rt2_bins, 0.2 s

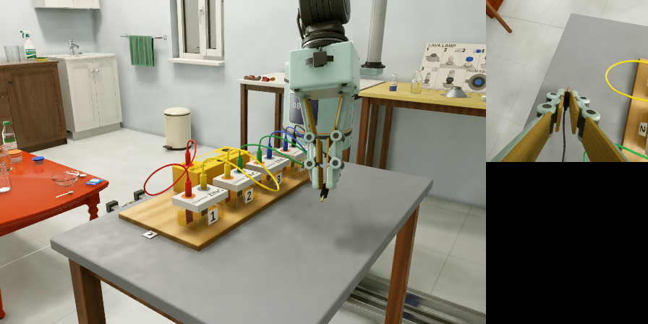R 910 453 117, 38 24 -90, 20 -96 -17, 11. Camera 1572 746 388, -77 -55 -32, -59 81 0

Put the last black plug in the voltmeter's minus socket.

0 105 128 157 132 152 120 255
